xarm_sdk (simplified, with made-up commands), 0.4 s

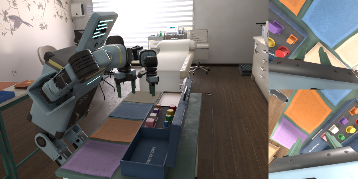R 393 -69 246, 0 -1 -100, 60 80 -1, 80. L 463 223 144, -1 0 -100, -49 87 0, 40. Base. Camera 796 -1159 654, -30 90 -32, 95 29 -7
right.set_servo_cartesian([393.4, -68.6, 246.1, -179.6, 0.2, 143.3])
right.set_gripper_position(618)
left.set_servo_cartesian([463.3, 223.3, 144.1, 179.9, -0.3, -150.9])
left.set_gripper_position(311)
base.move(0.0, 0.0, 0.0)

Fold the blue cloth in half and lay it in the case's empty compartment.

right.set_servo_cartesian([386.6, -30.1, 215.3, -179.9, -0.1, 130.4])
right.set_gripper_position(564)
left.set_servo_cartesian([435.9, 249.9, 141.9, 179.6, -0.2, -136.8])
left.set_gripper_position(334)
base.move(-0.1, 0.2, 0.0)
